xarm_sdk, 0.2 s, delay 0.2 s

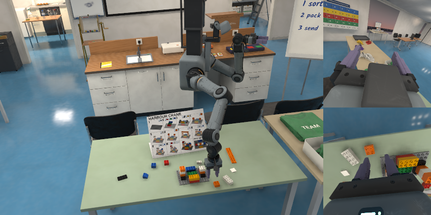R 247 -763 840, -1 0 -100, -90 -44 1, 43. L 518 127 1422, 99 -15 2, -15 -99 3, 94. Base. Camera 351 -1975 2014, -27 82 -50, 96 28 -6
right.set_servo_cartesian([247.5, -762.7, 839.7, 179.7, 0.3, -63.7])
right.set_gripper_position(393)
left.set_servo_cartesian([518.2, 127.2, 1421.5, 58.1, -88.2, 113.1])
left.set_gripper_position(850)
base.move(0.0, 0.0, 0.0)

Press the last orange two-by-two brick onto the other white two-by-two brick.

right.set_servo_cartesian([274.2, -765.4, 808.3, 179.9, -0.4, -63.0])
left.set_servo_cartesian([518.0, 127.2, 1421.3, 58.0, -88.2, 113.1])
base.move(-0.1, -0.1, 0.0)
